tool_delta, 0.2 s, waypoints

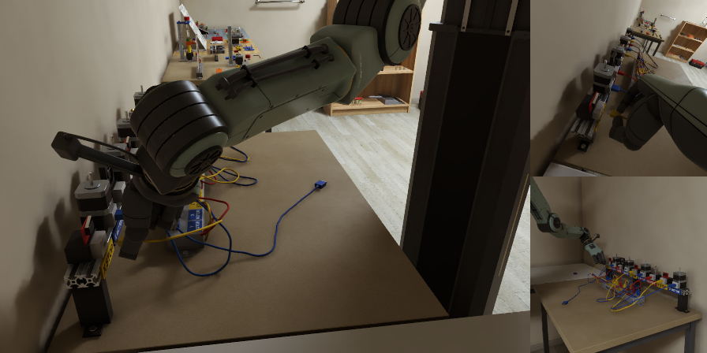R -185 334 482, -37 93 -3, -4 1 100, 1, tips 23 41 129, 24 68 131, 8 54 75, -14 52 67. Base. Camera 434, 0 43 90, 100 1 0

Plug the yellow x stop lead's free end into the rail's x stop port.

R502499501499498499499t501508497i501492496m500500500r500499501 B500500500
